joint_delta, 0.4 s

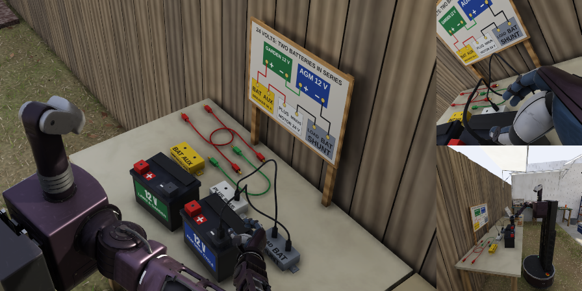R joints 77 85 -115 125 99 15 50, 415 -179 1034, 19 93 -32, 97 -22 -6, 38, tips 13 14 104, 20 65 106, 5 65 105, -8 33 54, -18 33 47. Torso joints 740. Base. Camera -298 -782 2115, 55 52 -65, 69 -73 0

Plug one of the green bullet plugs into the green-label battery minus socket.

R613449609425554261593499t500500500i500500500m500500500r500500501l500500501 B500500500
